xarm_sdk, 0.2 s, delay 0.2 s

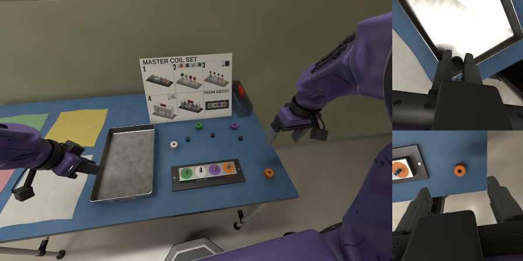R 371 -353 189, 0 0 -100, -4 -100 0, 83. L 415 246 154, 22 -22 -95, -71 -71 0, 18. Base. Head -12 50. Camera 125 -16 603, 63 -13 -77, -21 -98 0
right.set_servo_cartesian([371.3, -352.9, 189.3, -180.0, 0.0, -2.5])
right.set_gripper_position(751)
left.set_servo_cartesian([415.0, 246.2, 154.3, 179.9, -18.3, -44.9])
left.set_gripper_position(163)
base.move(0.0, 0.0, 0.0)
head.move(-12.1, 50.0)

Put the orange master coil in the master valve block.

right.set_servo_cartesian([354.3, -352.4, 131.0, -180.0, 0.1, -19.5])
right.set_gripper_position(615)
left.set_servo_cartesian([415.1, 246.2, 154.3, 179.9, -18.3, -44.9])
left.set_gripper_position(0)
